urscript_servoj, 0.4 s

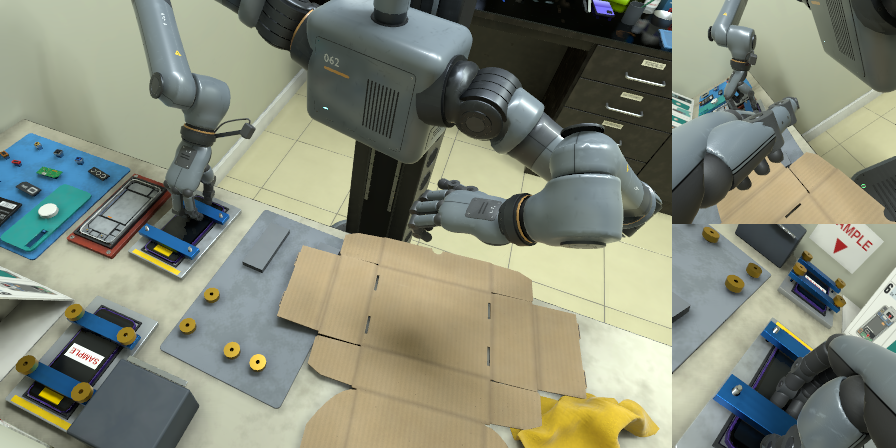R joints 110 96 -117 138 -119 47 -112, 419 -180 857, -2 1 -100, 99 15 -2, 23, tips 17 26 123, 25 65 125, 6 65 124, -13 42 57. L joints -12 67 45 134 137 -103 -30, 296 287 1003, -20 -11 -97, -12 99 -9, 0, tips 67 -95 79, 27 -81 105, 6 -85 111, -16 -79 106. Torso joints 546. Camera 755 349 1516, -55 -33 -77, -57 82 5
servoj([1.9241, 1.6736, -2.0499, 2.4119, -2.0787, 0.8231, -1.9536]) # right
rq_move(194) # right
set_thumb([0.017, 0.026, 0.123]) # right
set_index([0.025, 0.065, 0.125]) # right
set_middle([0.006, 0.065, 0.124]) # right
set_ring([-0.013, 0.042, 0.057]) # right
servoj([-0.2145, 1.1772, 0.7918, 2.3367, 2.3831, -1.8019, -0.5241]) # left
rq_move(255) # left
set_thumb([0.067, -0.095, 0.079]) # left
set_index([0.027, -0.081, 0.105]) # left
set_middle([0.006, -0.085, 0.111]) # left
set_ring([-0.016, -0.079, 0.106]) # left
set_torso([0.546])

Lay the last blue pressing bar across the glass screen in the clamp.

servoj([1.9246, 1.6739, -2.0497, 2.4118, -2.0776, 0.8234, -1.9542]) # right
rq_move(162) # right
set_thumb([0.017, 0.020, 0.123]) # right
set_index([0.026, 0.071, 0.125]) # right
set_middle([0.006, 0.072, 0.124]) # right
set_ring([-0.013, 0.041, 0.062]) # right
set_index([0.028, -0.081, 0.105]) # left
set_ring([-0.016, -0.079, 0.105]) # left
